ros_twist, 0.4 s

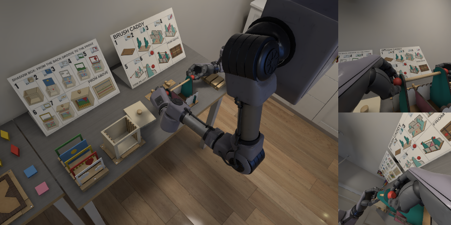R 400 -78 960, -30 95 4, 95 30 -11, 15, tips 15 32 124, 22 64 125, 5 61 124, -12 42 56, -28 40 52. L 404 109 963, 39 -62 -68, -87 0 -50, 15, tips 15 -32 124, 22 -64 125, 5 -60 125, -12 -43 56, -28 -40 51. Base. Camera -137 674 1828, 41 -46 -79, -70 -72 5

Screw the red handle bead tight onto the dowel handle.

right_twist: {linear: {x: -0.004, y: 0.001, z: -0.003}, angular: {x: 0.10, y: 2.05, z: 0.02}}
right_gripper: {position: 0.001}
right_thumb: {thumb_x: -0.001, thumb_y: -0.007, thumb_z: 0.003}
right_index: {index_x: 0.000, index_y: 0.003, index_z: 0.002}
right_middle: {middle_x: 0.000, middle_y: 0.007, middle_z: 0.002}
right_ring: {ring_x: 0.000, ring_y: 0.002, ring_z: -0.002}
right_little: {little_x: 0.000, little_y: 0.000, little_z: 0.000}
left_twist: {linear: {x: 0.000, y: 0.000, z: 0.000}, angular: {x: 0.00, y: 0.00, z: 0.00}}
left_gripper: {position: 0.001}
left_thumb: {thumb_x: 0.000, thumb_y: 0.000, thumb_z: 0.000}
left_index: {index_x: 0.000, index_y: 0.000, index_z: 0.000}
left_middle: {middle_x: 0.000, middle_y: 0.000, middle_z: 0.000}
left_ring: {ring_x: 0.000, ring_y: 0.000, ring_z: 0.000}
left_little: {little_x: 0.000, little_y: 0.000, little_z: 0.000}
cmd_vel: {linear: {x: 0.000, y: 0.000}, angular: {z: 0.000}}
